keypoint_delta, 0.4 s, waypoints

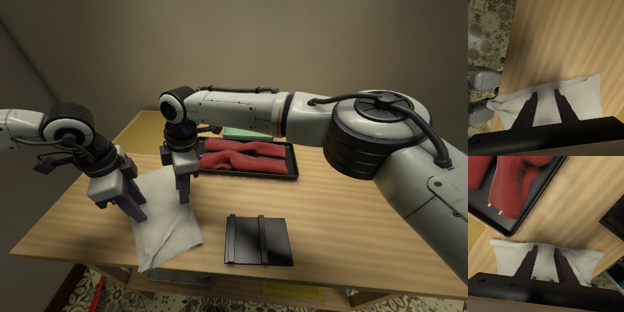R -145 418 299, -17 98 -7, 40 0 -91, 42. L -244 420 249, 6 100 2, -37 0 93, 44. Base. Head 6 43. Camera 439, 0 68 73, 100 0 0

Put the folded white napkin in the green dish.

R501504499498499499498499499 L501503500501500496499500504 B500500500
